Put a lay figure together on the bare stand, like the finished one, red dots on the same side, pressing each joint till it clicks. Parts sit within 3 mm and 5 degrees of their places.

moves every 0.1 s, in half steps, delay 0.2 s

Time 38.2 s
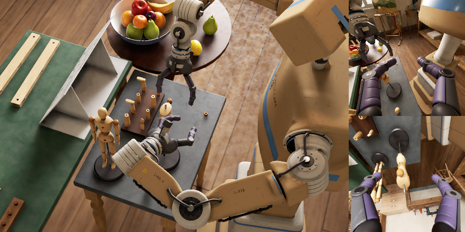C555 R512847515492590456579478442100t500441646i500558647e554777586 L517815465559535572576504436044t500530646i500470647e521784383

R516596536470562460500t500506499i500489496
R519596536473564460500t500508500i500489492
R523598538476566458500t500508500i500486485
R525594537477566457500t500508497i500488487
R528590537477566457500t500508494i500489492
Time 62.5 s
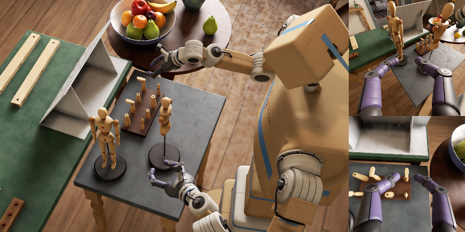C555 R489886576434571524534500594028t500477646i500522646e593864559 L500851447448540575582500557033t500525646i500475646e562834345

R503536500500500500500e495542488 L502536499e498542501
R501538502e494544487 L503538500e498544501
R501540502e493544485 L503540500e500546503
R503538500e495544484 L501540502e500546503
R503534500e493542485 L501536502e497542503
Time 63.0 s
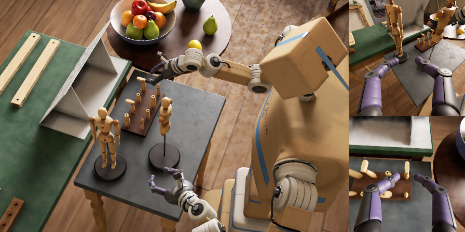C555 R489897576434571524534500594028t500477646i500522646e593876554 L500862447448540575582500557033t500525646i500475646e562846346

R502532499e492542484 L503532500e496540501
R501524502e489540486 L503522500e493536501
R501512502e490524485 L503512500e494524502
Re491508486
hold
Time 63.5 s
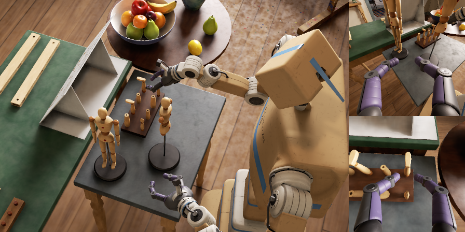C555 R489906576434571524534500594028t500477646i500522646e591887549 L500871447448540575582500557033t500525646i500475646e561855346

hold
L501498502
hold
R498502501
R489512506498500501500
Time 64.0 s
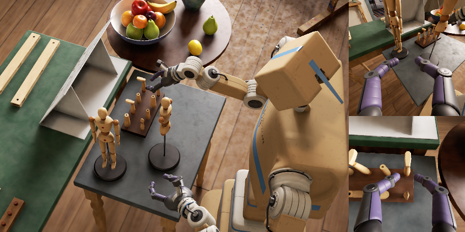C555 R489906576434571524534500594028t500477646i500522646e591887549 L500871447448540575582500557033t500525646i500475646e561855346

R482518510
R479522509
R481520508t500506499i500496500
R488514507
R491508505t500506500i500496500
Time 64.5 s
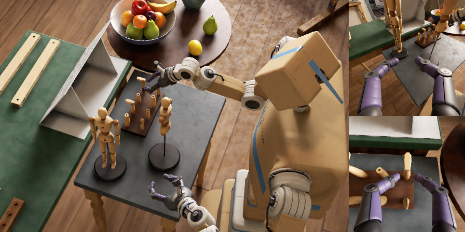C555 R484911577434571523534501594028t500478646i500522646e587886547 L500872447448540575582500557033t500525646i500475646e561855346

R497504503t500504500i500495500
Rt500504500
Rt500505500i500495500
Rt500502499i500496499
Rt500511495i500482492
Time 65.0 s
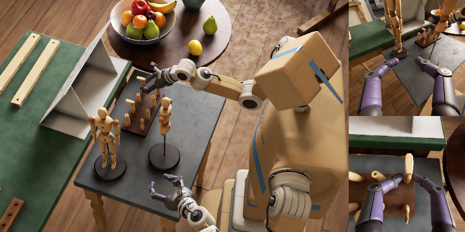C555 R483913578433571524534501594014t500486646i500516647e586886547 L500871447448540575582500557033t500525646i500475646e561855346

Rt500520489i500469483
Rt500524487i500465479
Ri500466480
hold
Rt500519490i500472485
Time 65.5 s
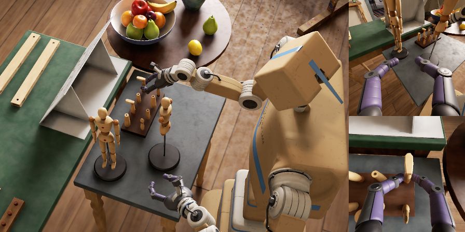C555 R483913578433571524534501594010t500488645i500514646e586886547 L500872447448540575582500557033t500525646i500475646e561855346

Rt500513494i500480491
Rt500510496i500484494
hold
hold
R501498502
hold
R501498502
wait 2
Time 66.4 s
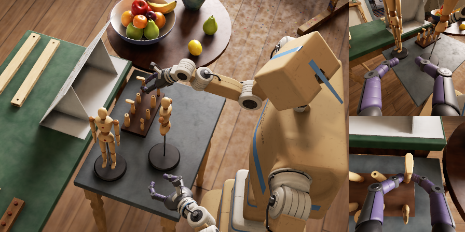C555 R482913578433571524534501594011t500487645i500515646e586885547 L500872447448540575582500557033t500525646i500475646e561855346

R501478502500498500500
R500456500500496500500
R495444494500494500500
R492440484500490500500
R487440469500488500500
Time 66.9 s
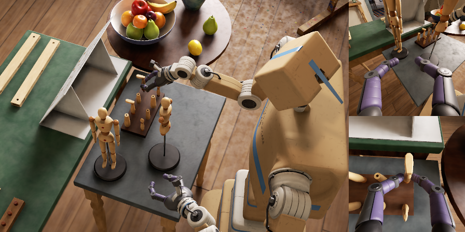C555 R482907578433571522532501595011t500487645i500515646e584885547 L500872447448540575582500557033t500525646i500475646e561855346

R483440457501488502500
R480440444501488502500
R478444432501490502500
R476454424503490503500
R475466419504488502500
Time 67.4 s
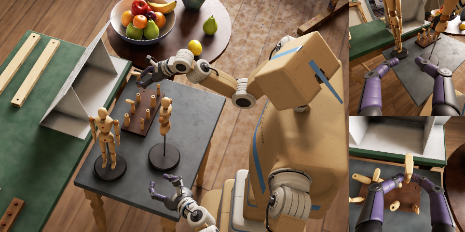C555 R477891566430570516522500598011t500487645i500515646e577882548 L500872447448540575582500557033t500525646i500475646e561855346

R478478420503490500500
R480490426501490502500t500513495i500480491
R484502433501490502500t500516493i500476489
R486510442500492503500t500514494i500478490
R489520455500492503500t500510496i500484493
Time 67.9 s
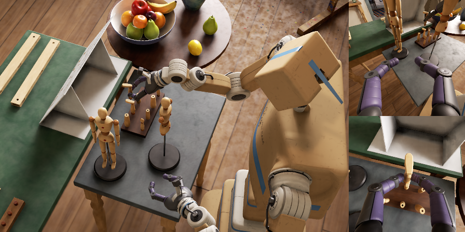C555 R470886545428569512513497599010t500487646i500514646e570878551 L500872447448540575582500557033t500525646i500475646e561855346

R493526469498492501500e504506486
R500516484498494501500
R503504497t500512495i500482492
R503498500t500511495i500484493
hold
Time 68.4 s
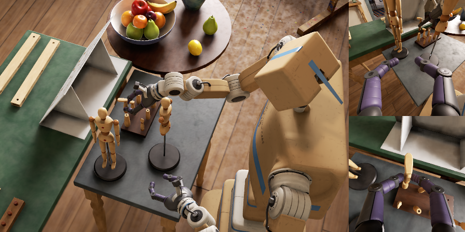C555 R468891536427568508507497600011t500487646i500514646e571878549 L500872447448540575582500557033t500525646i500475646e561856346

hold
R503500503499500498500
R503504503497500497500
R501506502497500497500
R501508502
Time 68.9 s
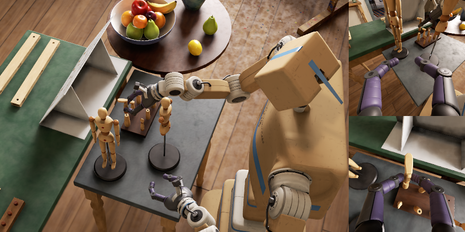C555 R468891536427568507507497600011t500487646i500514646e571879548 L500872447448540575582500557033t500525646i500475646e561856346

R501508502
R504508502
R504508502
R501506502
R501508502
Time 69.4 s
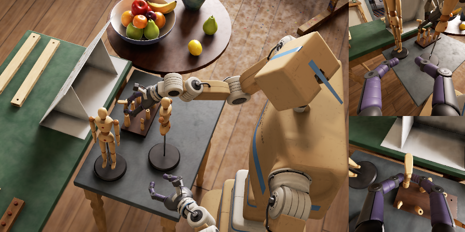C555 R468894536428569506507498600011t500487646i500514646e571879547 L500872447448540575582500557033t500525646i500475646e561856346

R503508500
R504508502t500513494i500480491
Rt500516493i500476489
Rt500518491i500473486
Rt500520490i500470484
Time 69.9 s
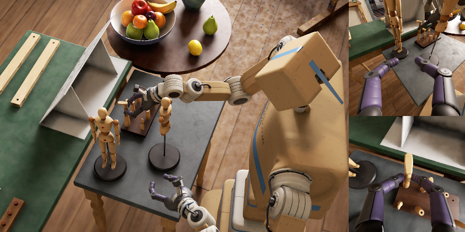C555 R468895535428569506507498600010t500487645i500514646e572879547 L500872447448540575582500557033t500525646i500475646e561856346

R504502502t500523488i500466480 L504498505500500503500
R504486502500500503500 L505506516499504511500
R504470502499500508500 L510516528499506521500
R511462501497498525500t500521489i500469482 L512522534498508530500
R525466503497498544500t500515493i500477489 L513524538496512537500
R542462501496496552500t500511495i500482492 L513524541494516543500
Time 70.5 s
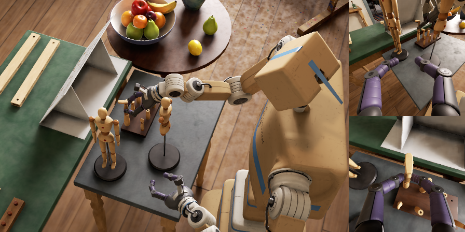C555 R468891536424565506507499600009t500488645i500514646e575881549 L501874451446535577584509554033t500525646i500475646e566864350

R558458499494494556500t500514494i500479490e601526541 L513526541491516549500
R576456498494492556500t500516492i500475487e614520538 L511526535489516553500
R591456495493490555500t500519490i500472485e622510535 L511526532489516553500
R602462492492490550500t500521489i500469483e620498533 L510524528489514550500
R608468487493488545500t500523487i500466480 L509522524490510547500
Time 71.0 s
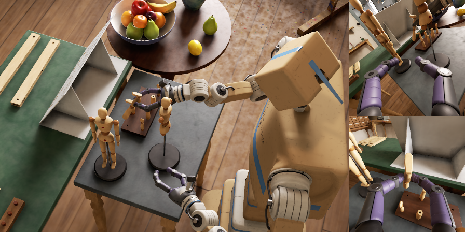C555 R482880535403523499500506600010t500487645i500514646e603887559 L503881461447517583578548540033t500525646i500475646e575875359

R611476481496486539500 L505518525491506543500
R610486477498486535500t500523488 L499512524495504535500
R608496471497484531500 L500506516496504521500
R607504464499482527500
R603512452503480523500 L503498500501500502500
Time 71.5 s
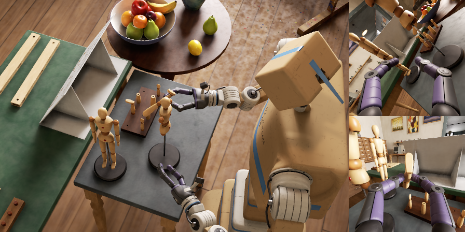C555 R511873530402487487486508599009t500488645i500514646e631881567 L504886468449503586556577530033t500525646i500475646e576879365

R588520441509476521500
R559528426515472516500
R526528412522470511500
R486518408528472508500
R456506417531474506500
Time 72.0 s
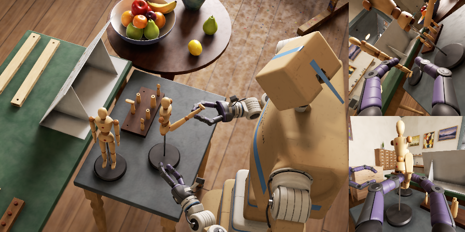C555 R533878513411473464464496593009t500488645i500514646e638876570 L504886468450502586555578530033t500525646i500475646e576879365

R440494427531478503500
R438486440530482502500e410520507
R444480448528482503500e412512510
R453476456527484501500
R470474457527484498500
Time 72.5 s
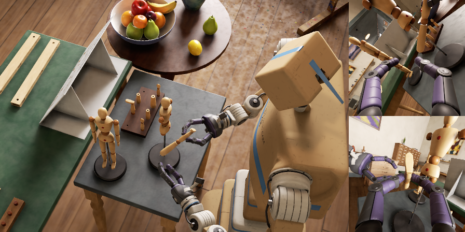C555 R520879493421482442448471580009t500488645i500514646e616883570 L504887468450502586555578530033t500525646i500475646e576879365

R489478465527486498500
R499486480517492499500
hold
R502496499t500517492i500473486
Rt500511496i500481492
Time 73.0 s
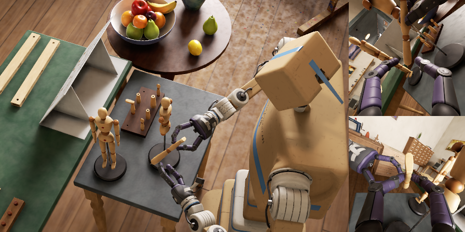C555 R514875484427495431439457567009t500488645i500514646e606883571 L504886468450502586555578530033t500525646i500475646e576879365

Rt500509496i500484493 L500496500
Rt500510496
hold
L498498507502500499500
L492500519503500495500
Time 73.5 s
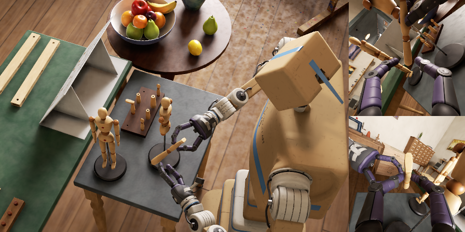C555 R514875484428495431439457567010t500487646i500514646e606882571 L504886468450502586555578530033t500525646i500475646e576879365

L487500526503502495500
L487498529
L489498524502500499500t500495500i500505500
L492498519
L495498512t500495500
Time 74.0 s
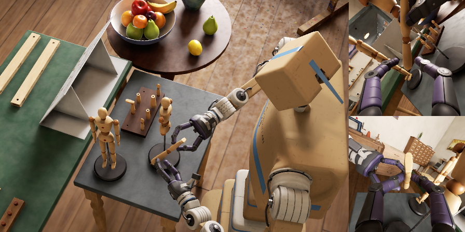C555 R514875484428495431439457567010t500487646i500514646e606883571 L501887474451502587558576531033t500524646i500475646e573881371

Lt500495500i500505500
Lt500495500i500505500
Lt500495500i500505500
Lt500498499i500501499
Lt500490496i500515494
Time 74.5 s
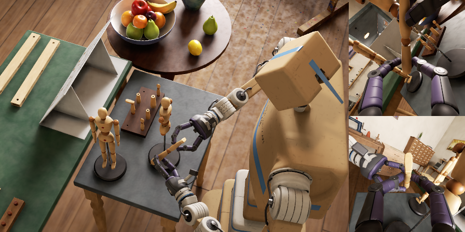C555 R514875484428495431439457567010t500487646i500514646e606883571 L500887476450502587558575532018t500516647i500482647e572882373

Lt500481491i500528486
Lt500475487i500536480
hold
hold
Rt500506498i500492497
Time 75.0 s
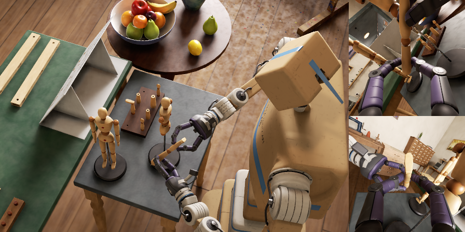C555 R514875484428495431439457567011t500487646i500514646e606882571 L500887476450502587558575532014t500514645i500484646e572882373

Rt500501500i500499500
Rt500498500i500502500
Rt500496500i500504500
Rt500491500i500507500
Rt500492500
Rt500495500
Rt500499500
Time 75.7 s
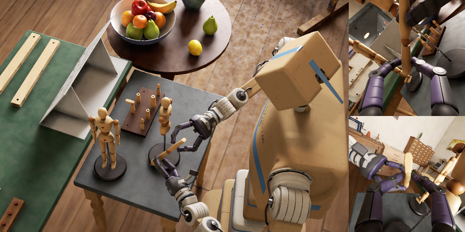C555 R514875484428495431439457567024t500479646i500520646e606882571 L500887476450502587558575532014t500514645i500484646e572882373

hold
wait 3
R517498514t500501500i500499500
R533500530
R537504542499506496500
R529510548497512487500
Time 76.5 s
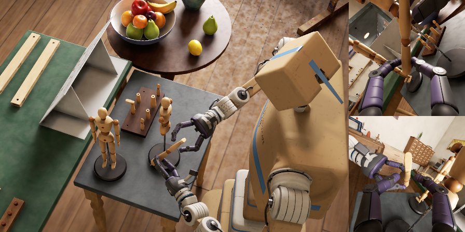C555 R518875487428495431439457567028t500478646i500522646e609881575 L500887476450502587558575532014t500514645i500484646e572882373

R514518558495520478500
R502526566496526473500 L501498502498500504500
R494534575495532465500 L502500506489502522500
R487536578495538463500 L503502513482504541500
R483538586495544460500 L503502513478506555500
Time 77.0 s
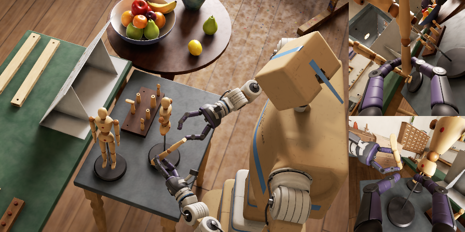C555 R520881504416510447446473580027t500478646i500522646e621876580 L500887477451501587553580529014t500514645i500484646e571882373

R483538589494546458500 L505500512475506562500
R481536590494548461500 L505500512474506566500
R478538593492550462500e488516476 L503500513471508572500
R478534590493548467500e475518479 L503502513471508575500
R478532593495546468500e469520478 L504502515474506578500
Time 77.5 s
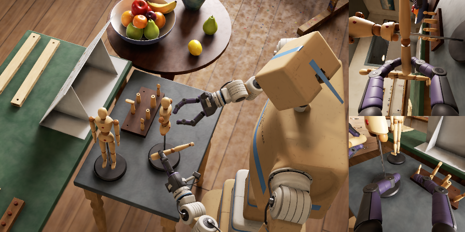C555 R515893530410541482478493597027t500478646i500522646e623878577 L501888481457495590498600505014t500514645i500484646e566880374

R478530593497544471500e465516485 L504504517475506580500
R478528590495540475500e461508493 L502504522475506580500
R481526581496534480500e464502501 L501506523478506577500
R481522575496530483500e469504497 L502508524480508573500
R482518566497524487500 L505508525483506568500
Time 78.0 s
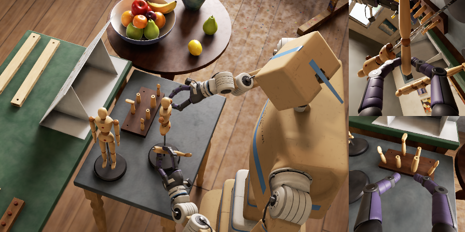C555 R509903555422561512515499599027t500478646i500522646e615880576 L501890487469489594431571486014t500514645i500484646e556878377

R483520558498520488500 L503508526487506563500
R484520547497516490500 L502508524489506556500
R482518535496514493500 L502508524489506550500
R491510520498508494500 L502506524491506546500
L501502523494506536500
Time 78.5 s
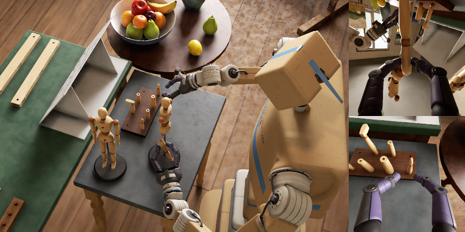C555 R504909570432570523532500595027t500478646i500522646e609884569 L502893494482486597403520485014t500514645i500484646e548875384

R502496499 L500500513496502521500
hold
hold
hold
hold
hold
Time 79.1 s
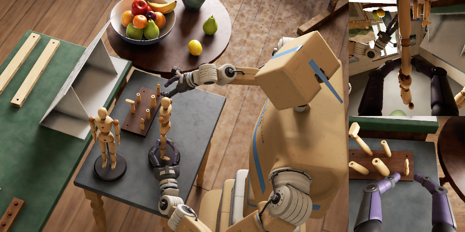C555 R503910571433571524533500594027t500478646i500522646e608884567 L502894497487486598401501487014t500514645i500484646e545873388

R502496496 L500496497
hold
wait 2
L502496499499502498500
L503492497499504498500
L503488497497504500500
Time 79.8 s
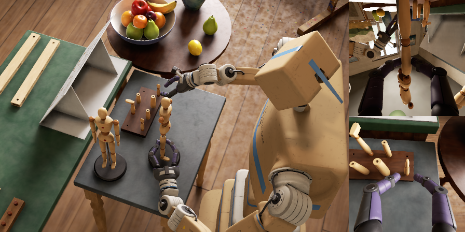C555 R504910571433571524533500594027t500478646i500522646e608884568 L501893497487487598401502487014t500514645i500484646e544873388

L503488497
L502486499500500500500
L503486500
L502488499
L502488499
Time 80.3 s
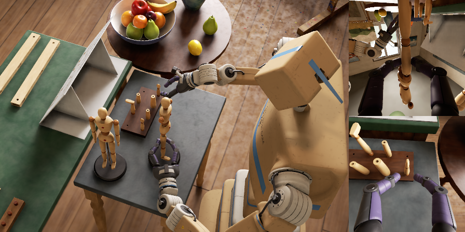C555 R504910571433571524533500594027t500478646i500522646e608884568 L502891497489488599401502489014t500514645i500484646e543872386

L502486499
L502486499
L502488499
R502496499 L502488499
hold
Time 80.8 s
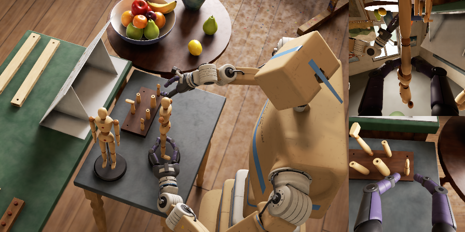C555 R503910571433571524533500594027t500478646i500522646e608884568 L502889497489489599401502489014t500514645i500484646e543871385

hold
R493508501 L503494497t500487495i500519492
R485518504 L502498499t500500501i500501500
R481522505 L502498499t500502500i500498500
R481520505t500505500i500495500 Lt500504500i500496500
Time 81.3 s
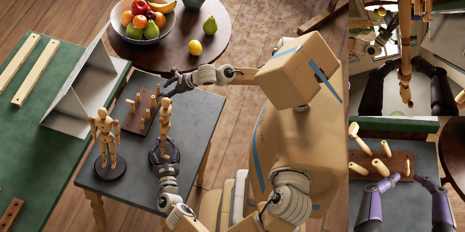C555 R501912571433571524533500594027t500478646i500522646e607884568 L502889497489488599401502489015t500515646i500483646e543871385

R484516505 Lt500508499i500493500
R490510503t500505500i500495500 L502502496t500508500i500493500
R496502501t500505500i500495500 L504498486i500496500
Rt500505500i500495500 L506496472
Rt500505500i500495500 L508498460
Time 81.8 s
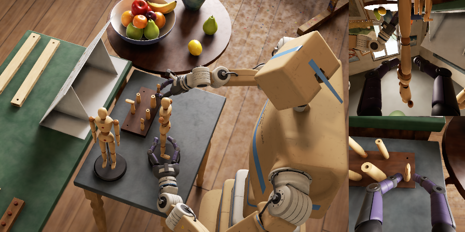C555 R498916573433571524533500594015t500484646i500516646e604884568 L502889496489488599401502489033t500525646i500475646e543871384

Rt500504498i500494498 L508502452
Rt500513494i500480491 L506502454
Rt500522488i500468481 L507502458
Rt500524486i500465478 L506502467t500496499i500506499
Rt500524487i500465479 L505500478t500498500i500502500
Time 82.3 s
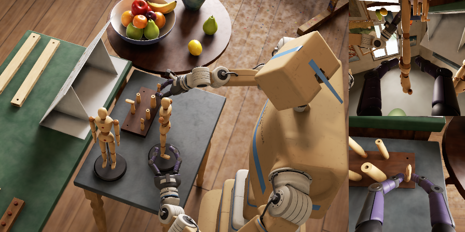C555 R498916573433571524533500594008t500488646i500513646e604884568 L503890484488488599401502489033t500525646i500475646e546870375

Lt500495499i500507499
Rt500521489i500468482 Lt500500501i500500501
Rt500515493i500476488 L502498499i500498501
Rt500510496i500483493 Li500497501
R502494499 Lt500501500
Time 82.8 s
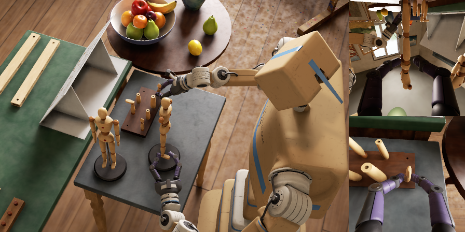C555 R498916573433571524533500594008t500488645i500513646e604884568 L504890481489488599401502489027t500522646i500479646e547870373

R504476499e497498505
R508458494e495498504
R519454476503498497500e497498503
R526458456503496495500
R522460438503490495500t500513495i500481492
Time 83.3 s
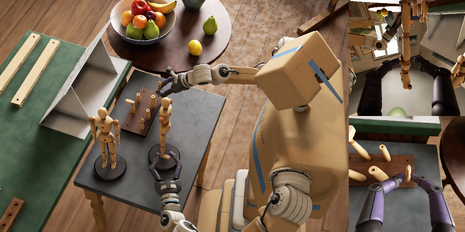C555 R499909571433571524533499594009t500487646i500513646e604883569 L503890481489488599401502489029t500523646i500478647e547869373

R507460430502486496500t500515493i500478489
R486460429501484494500t500518492i500474487
R465462433499484496500t500519491i500473486
R455468441499486498500t500520490i500471484
R452478454499486498500t500517492i500474487
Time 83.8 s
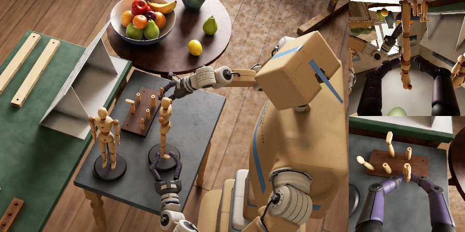C555 R498899553434573517521497598008t500488646i500513646e595884563 L504890481489488599401502489029t500523646i500478647e547870373

R455492467498488501500t500510496i500483493 L503496500
R464502475498490504500
R480502488500494503500t500513494i500479490
Rt500513494i500481491
Rt500511495i500483493
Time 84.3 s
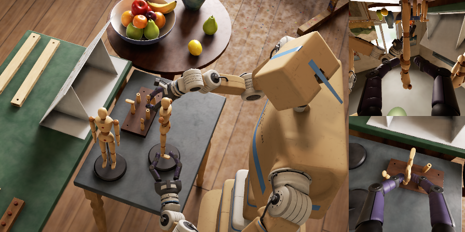C555 R487898544432573510512497599009t500488646i500513646e586884555 L504890481489488599401502489029t500523646i500478647e547869373

hold
R503498500
hold
hold
R504500502
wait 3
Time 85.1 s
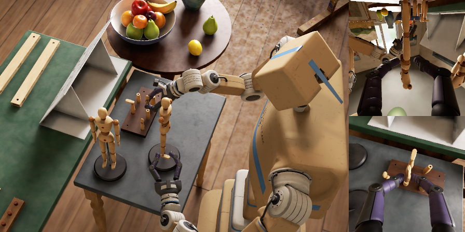C555 R488898544432573510511497599009t500488646i500513646e586884555 L504890481489488599401502489029t500523646i500478647e547869373

R500498500500500503500
R500502500498500504500
R503506500498500504500
R503506500
R502506499
R502508499
